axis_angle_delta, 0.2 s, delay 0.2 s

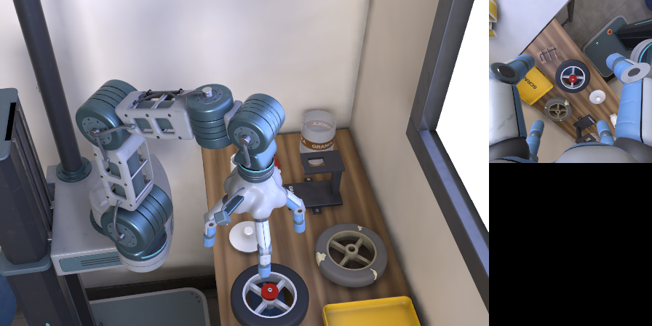R 322 -310 1193, 0 0 -100, -3 100 0, 146, tips 0 -82 158, 83 0 158, 0 83 158, -83 0 158. Base. Camera 188 -998 2074, 12 70 -71, 99 -16 0

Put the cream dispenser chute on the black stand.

position: 1.0 8.8 -4.5; rotation: 0.05 -0.01 1.00 5.5; gripper: 11.3; thumb: 0.0 1.9 0.0; index: -1.7 0.0 0.0; middle: 0.0 -1.7 0.0; ring: 1.7 0.0 0.0
base: 0.0 0.0 0.0
